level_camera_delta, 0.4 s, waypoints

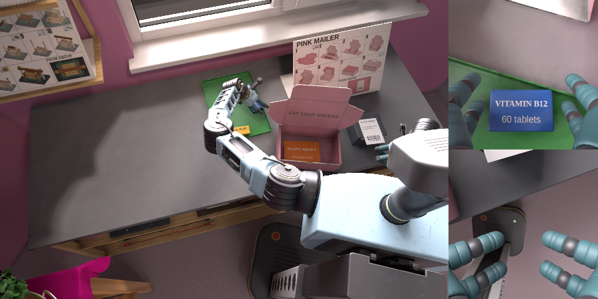R 595 1039 430, 0 100 0, 99 0 -10, 34, tips 19 -25 109, 19 25 110, -19 25 110, -19 -25 110. L 135 1141 767, 49 82 30, 53 0 -85, 95, tips 19 56 131, 19 -56 132, -19 -56 131, -19 56 131. Base. Camera 1956, -1 91 42, 100 1 0

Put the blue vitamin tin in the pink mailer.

R500500500t500499500i500501500m500500500r500500500 L500506500500500500494t500494500i500505500m500506500r500494500 B500500500
